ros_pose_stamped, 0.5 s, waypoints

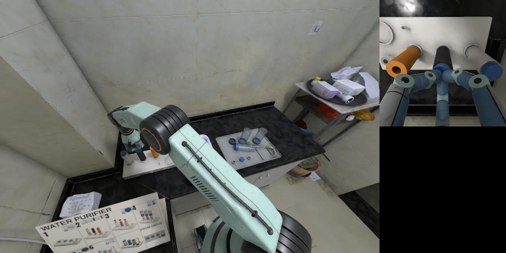R 528 377 188, 0 0 -100, 51 86 0, 1, tips 0 -10 145, 7 4 144, -7 4 144. Base. Head -16 48. Camera 46 189 827, 65 -18 -74, -27 -96 0
pose: {position: {x: 0.5280, y: 0.3770, z: 0.1875}, orientation: {x: -0.262, y: -0.965, z: 0.002, w: 0.001}}
gripper: {position: 0.0011}
thumb: {thumb_x: 0.0000, thumb_y: -0.0095, thumb_z: 0.1449}
index: {index_x: 0.0071, index_y: 0.0037, index_z: 0.1441}
middle: {middle_x: -0.0071, middle_y: 0.0038, middle_z: 0.1443}
base: {forward: 0.0000, left: 0.0000, turn_left: 0.000}
head: {pan: -0.274, tilt: 0.832}

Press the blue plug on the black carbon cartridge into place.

pose: {position: {x: 0.5283, y: 0.3773, z: 0.1665}, orientation: {x: -0.262, y: -0.965, z: 0.001, w: 0.001}}
gripper: {position: 0.0119}
thumb: {thumb_x: 0.0000, thumb_y: -0.0121, thumb_z: 0.1461}
index: {index_x: 0.0120, index_y: 0.0070, index_z: 0.1473}
middle: {middle_x: -0.0123, middle_y: 0.0066, middle_z: 0.1473}
base: {forward: 0.0001, left: -0.0001, turn_left: 0.000}
head: {pan: -0.283, tilt: 0.832}
